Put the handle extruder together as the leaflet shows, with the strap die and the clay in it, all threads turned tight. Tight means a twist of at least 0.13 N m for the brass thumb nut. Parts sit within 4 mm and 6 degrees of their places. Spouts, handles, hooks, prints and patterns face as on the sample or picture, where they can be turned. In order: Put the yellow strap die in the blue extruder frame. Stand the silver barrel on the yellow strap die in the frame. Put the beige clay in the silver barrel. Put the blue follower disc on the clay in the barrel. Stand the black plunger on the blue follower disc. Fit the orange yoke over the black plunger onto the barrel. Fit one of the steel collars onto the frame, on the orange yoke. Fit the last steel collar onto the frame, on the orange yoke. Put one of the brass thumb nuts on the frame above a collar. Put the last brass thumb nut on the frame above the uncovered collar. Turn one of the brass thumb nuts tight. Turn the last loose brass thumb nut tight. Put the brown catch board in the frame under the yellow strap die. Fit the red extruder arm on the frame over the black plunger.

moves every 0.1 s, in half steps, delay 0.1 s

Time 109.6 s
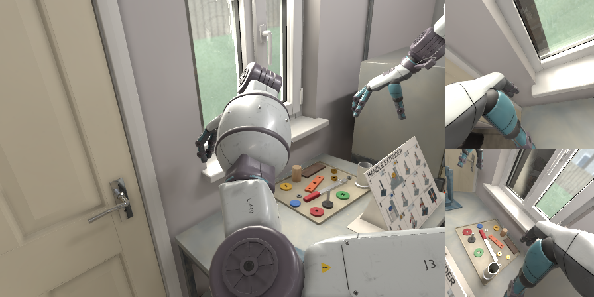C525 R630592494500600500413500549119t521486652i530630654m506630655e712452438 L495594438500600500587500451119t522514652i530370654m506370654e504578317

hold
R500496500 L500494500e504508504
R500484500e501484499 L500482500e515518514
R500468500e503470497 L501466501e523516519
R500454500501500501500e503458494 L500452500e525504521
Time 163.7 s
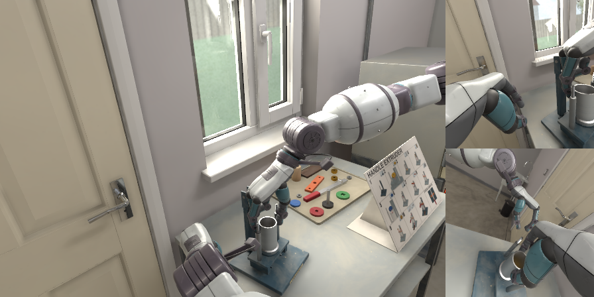C525 R518628405498600499406498465029t522524653i522590655m509555579e650553444 L480635387516588545555530422019t522462653i530422654m506422655e541595243

Rt500497500
Rm500500501
Rt500501500i500502500m500499507
Rt500501500m500498509
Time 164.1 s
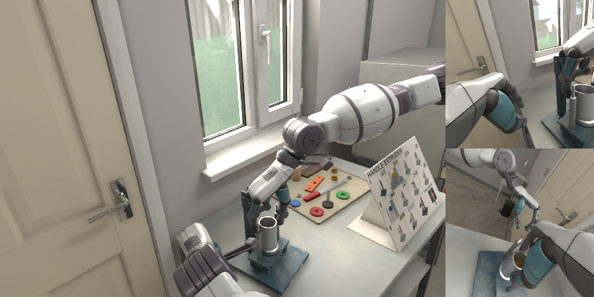C525 R518629405498600499406498465032t522521653i522593655m509555581e650554444 L480635387516588545555530422019t522462653i530422654m506422655e541595243

Rm500498509
Rm500500507
Rm500501505
hold
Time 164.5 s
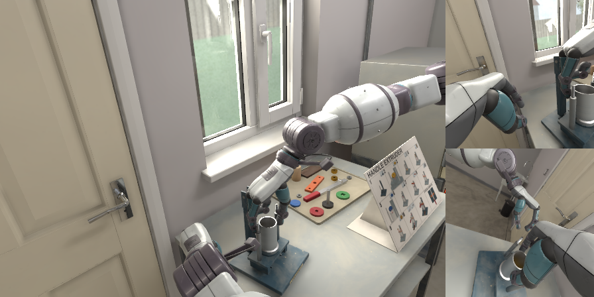C525 R518629405498600499406498465032t522522653i522594655m509554591e650554444 L480635387516588545555530422019t522462653i530422654m506422655e541595243

R500498500
R500496500m500500501
R500488500
R500480500
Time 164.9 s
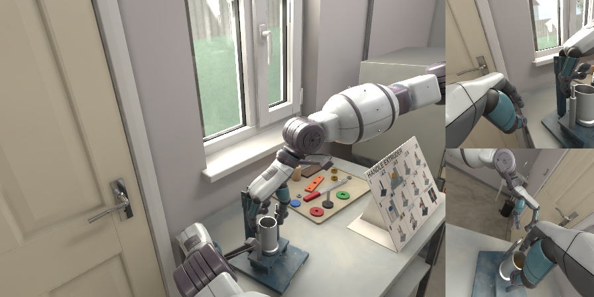C525 R518628405498600499406498465032t522522653i522594655m509554593e650553444 L480635387516588545555530422019t522462653i530422654m506422655e541595243

R500464500
R500444500
R505426509t499503500i500496500e510466513
R514418522t500502500i500497500e519458515
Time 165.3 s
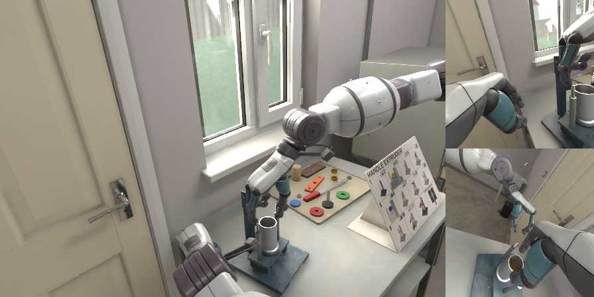C525 R518618405498600500406498465032t522522653i522594655m509554593e652549446 L480635387516588545555530422019t522462653i530422654m506422655e541595243

R527432542500498500500t500508499i501491499m500500498
R542462564501494502500t500502500i500498500m500501500
R554494582503492500500t500503500i501495500
R556514588503492500500t500499500i500502500m500500501
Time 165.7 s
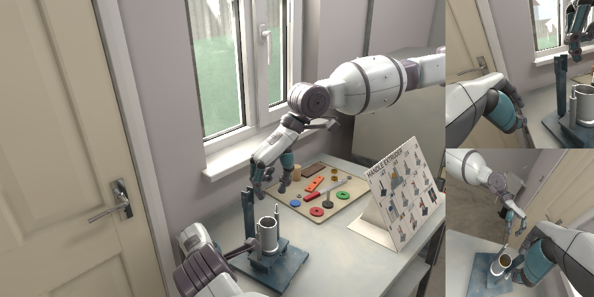C525 R526607418497600501408498461024t522527653i522588655m509555592e662542449 L480635387516588545555530422019t522462653i530422654m506422655e541595243

R556526588503492500500t500499500
R556530588504492502500
R554530590504492502500e544480501
R551530589503492500500e534482502
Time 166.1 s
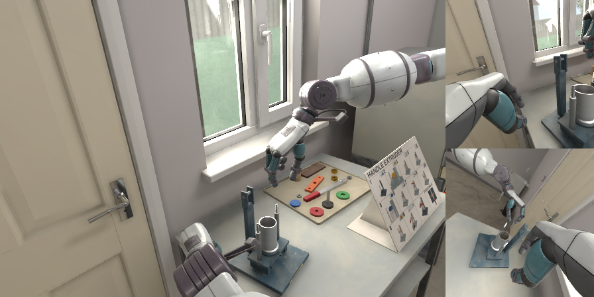C525 R537612435496600503410498456025t522526653i522589655m509554593e673538449 L480635387516588545555530422019t522462653i530422654m506422655e541595243

R548528592503492500500
R545532594503492500500
R539530596504492502500
R539532596504492502500
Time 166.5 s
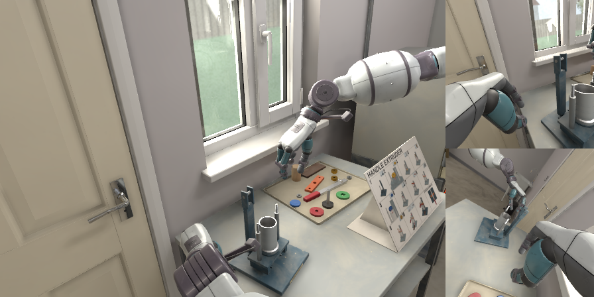C525 R547618455495600504413497451025t522526653i522589655m509554593e678537449 L480635387516588545555530422019t522462653i530422654m506422655e541595243

R535530597504492499500
R531530600504492499500
R529530599504492502500e479514499
R526532599504492502500
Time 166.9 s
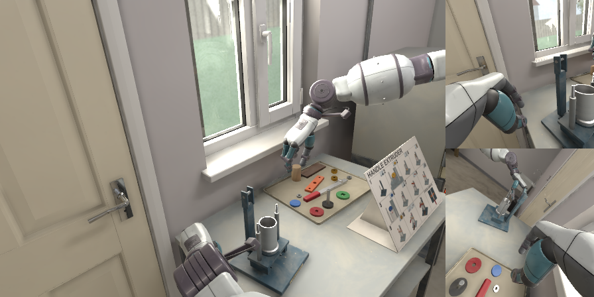C525 R554625476493600505416497445025t522526653i522589655m509554593e675540449 L480635387516588545555530422019t522462653i530422654m506422655e541595243

R524528600506492501500
R525532597506492501500
R522528594506494501500
R519526584504494499500
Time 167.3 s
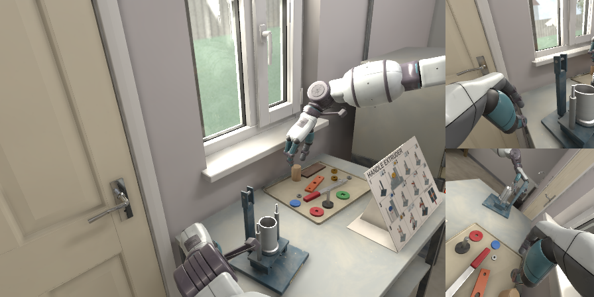C525 R559631497491599507420497440025t522526653i522589655m509554593e665547447 L480635387516588545555530422019t522462653i530422654m506422655e541595243

R512524559
R506522528502498499500
R500516510
R500508503
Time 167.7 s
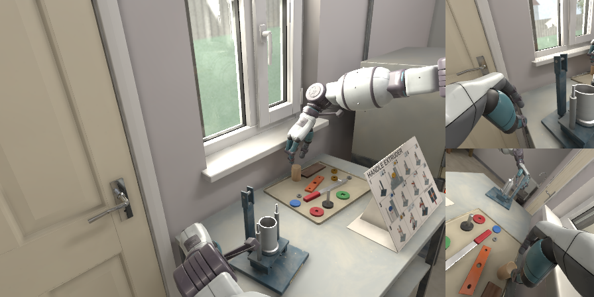C525 R562636508490599507422497438025t522526653i522589655m509554593e657552446 L480635387516588545555530422019t522462653i530422654m506422655e541595243

R501504502
hold
hold
hold
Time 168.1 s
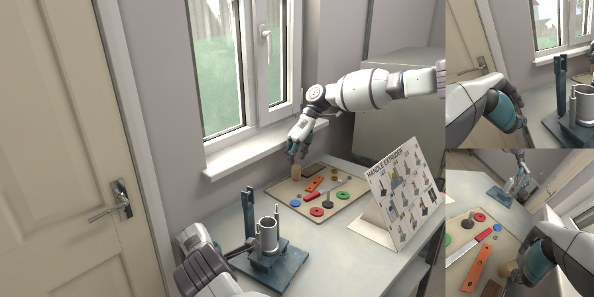C525 R562637508491599508422498438025t522526653i522589655m509554593e656552446 L480635387516588545555530422019t522462653i530422654m506422655e541595243

hold
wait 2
R498504501
R500510503
R501520507503502500500
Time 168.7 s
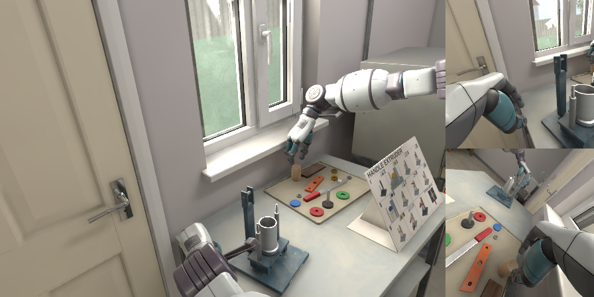C525 R562638508491599508422498438025t522526653i522589655m509554593e655552445 L480635387516588545555530422019t522462653i530422654m506422655e541595243

R500528510e485506497
R499532506
R498530504
R501524502
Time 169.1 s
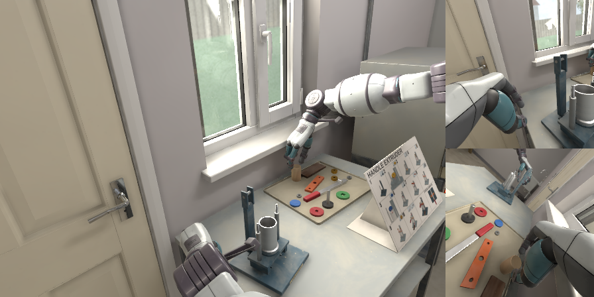C525 R561645510490599509421498438025t522526653i522589655m509554593e652555444 L480635387516588545555530422019t522462653i530422654m506422655e541595243

R500514500
R501506502
hold
hold
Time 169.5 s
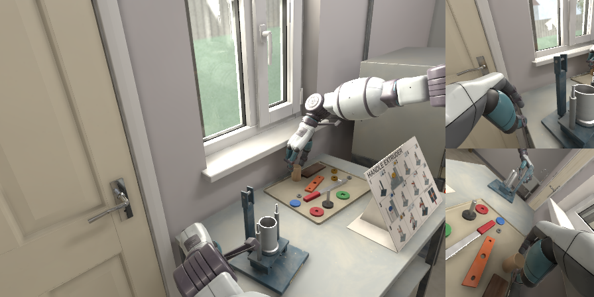C525 R561646510490599509421498438025t522527653i522589655m509554593e650556444 L480635387516588545555530422019t522462653i530422654m506422655e541595243

Rt500501500i500499500
Rt500504500i500496500
hold
Rt500504500i500496500
Rt499503500i500496500
Rt500499500i500499500
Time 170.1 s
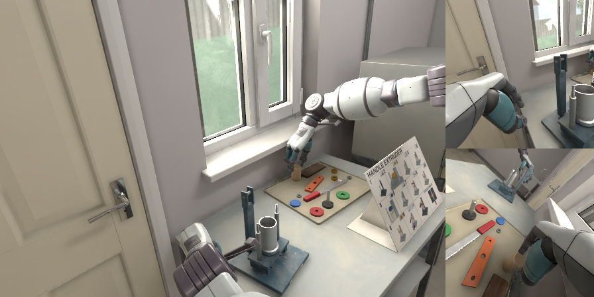C525 R561646510490599509421498438020t521530653i522586655m509554593e650556444 L480635387516588545555530422019t522462653i530422654m506422655e541595243

Rt500502499i500496499m500500499
Rt501506499i501493499m500500496
Rt501509498i501492498
Rt501508499m500500496
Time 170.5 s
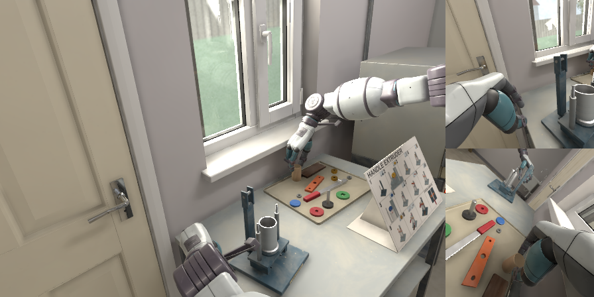C525 R562646510490599509421498438019t522530653i523584654m509554589e650556444 L480635387516588545555530422019t522462653i530422654m506422655e541595243

Rt501509499i501492499m500500496
Ri501492499m500500496
Rm500500496
R500498500
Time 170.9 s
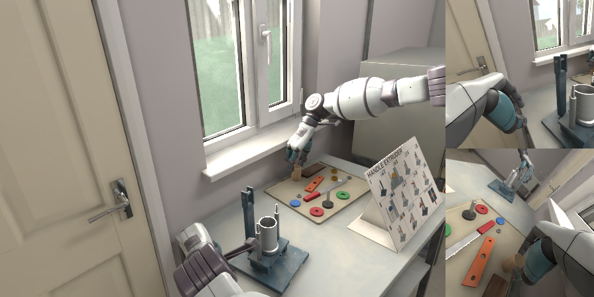C525 R562646510490599509421498438018t522531653i523584655m509554585e650556444 L480635387516588545555530422019t522462653i530422654m506422655e541595243

R499490498i501492498m500500496
R499478496
R493462485m500500497
R485448464500504500500m500501498
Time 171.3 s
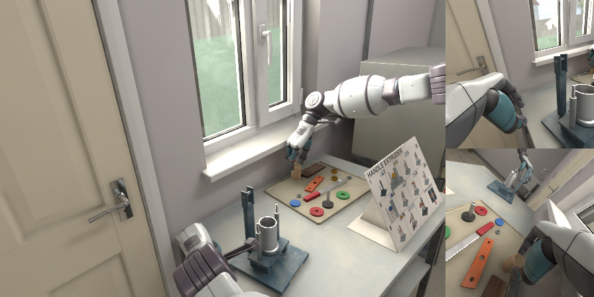C525 R561642509491599510421499438018t522531653i523584655m509554581e654553445 L480635387517588545555530422019t522462653i530422654m506422655e541595243

R474446440500506500500
R467450422498508501500e565460513
R464456411498510501500e559460510
R463456410498510501500e546464507
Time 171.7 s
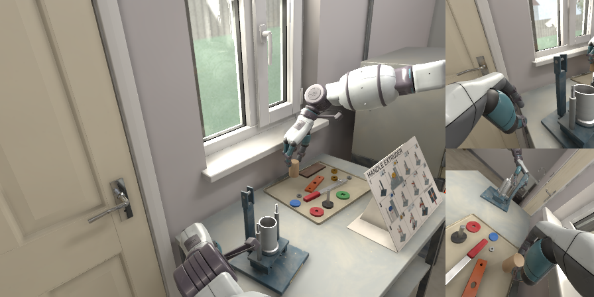C525 R554630491492599511417499444019t522531653i523584655m509555579e668545448 L480635387517588545555530422019t522462653i530422654m506422655e541595243

R463456410498508501500e535470506
R463456413498508501500e526472505
R463458410498510501500e518476504
R462454411498510501500e512478503
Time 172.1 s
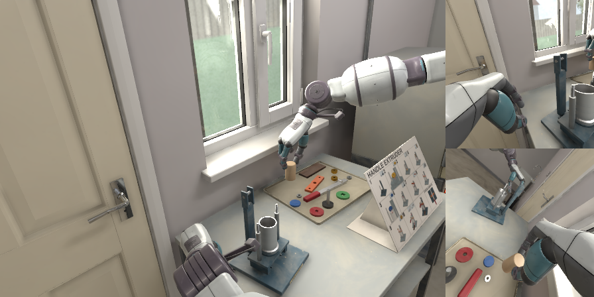C525 R546621472493599512413499451019t522531653i523584655m509555579e674539449 L480635387516588545555530422019t522462653i530422654m506422655e541595243

R463456410498508501500
R464460411498508501500
R463454413498508501500
R463456413498508501500
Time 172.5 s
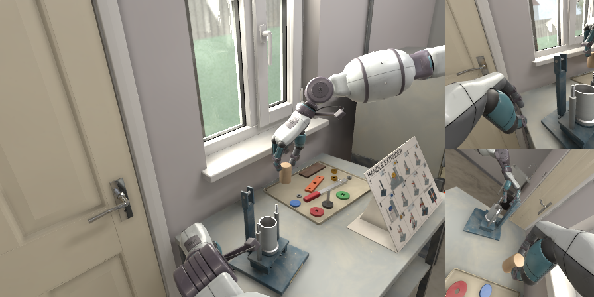C525 R538612453493599512410499456019t522531653i523584655m509555579e674536450 L480635387516588545555530422019t522462653i530422654m506422655e541595243

R462456411498510501500
R464456411498510501500
R464456411498508501500e473498501
R464458411497508500500e466498501
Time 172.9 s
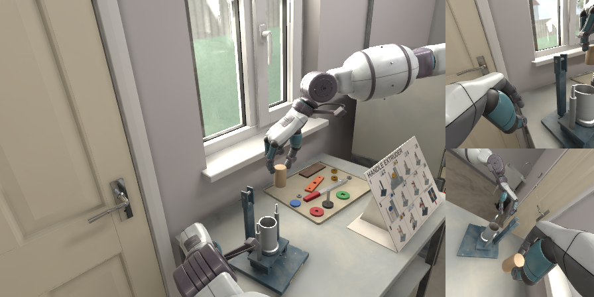C525 R531604436493599512407499462019t522531653i523584655m509555579e670536450 L480635387517588545555530422019t522462653i530422654m506422655e541595243

R463456410497510500500
R464460411500510500500
R462462411500508500500
R464474414500508500500
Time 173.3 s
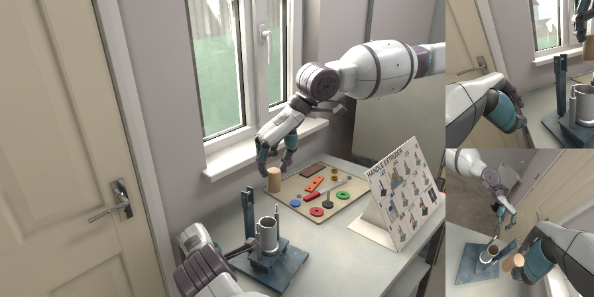C525 R523595417494599513405499469019t522531653i523584655m509555579e660538449 L480635387516588545555530422019t522462653i530422654m506422655e541595243

R472506428500506500500
R478536446
R488556469e480522493
R496558488e491516495
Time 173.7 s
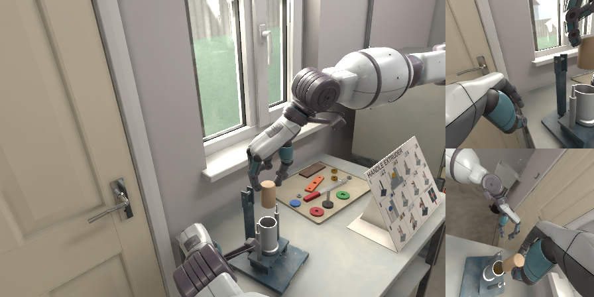C525 R518603405495599513404499472019t522531653i523584655m509555579e652544448 L480635387517588545555530422019t522462653i530422654m506422655e541595243

R500542497
R502526499
R502514499
R500506500500502500500
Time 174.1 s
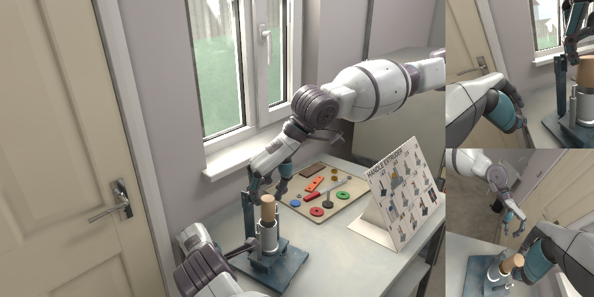C525 R518608405495599513404499472019t522531653i523584655m509555579e652546447 L480635387516588545555530422019t522462653i530422654m506422655e541595243

hold
hold
hold
hold
hold
